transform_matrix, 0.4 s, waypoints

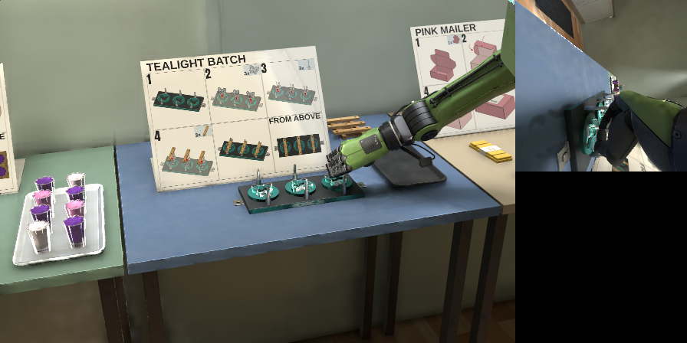R 347 -445 36, 58 -43 -69, 68 72 12, 0, tips 17 39 107, 19 53 108, 7 43 73, -10 40 65. Base. Camera 340 800 648, 13 -89 -44, -99 -13 -3
matrix: -0.445 0.681 0.581 0.347 0.543 0.721 -0.429 -0.445 -0.712 0.125 -0.692 0.036; gripper: 0.000; thumb: 0.017 0.039 0.107; index: 0.019 0.053 0.108; middle: 0.007 0.043 0.073; ring: -0.010 0.040 0.065
base: 0.000 0.000 0.000

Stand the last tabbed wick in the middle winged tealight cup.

matrix: -0.445 0.681 0.581 0.347 0.543 0.722 -0.429 -0.445 -0.712 0.125 -0.691 0.036; gripper: 0.009; thumb: 0.018 0.030 0.107; index: 0.018 0.064 0.108; middle: 0.007 0.043 0.074
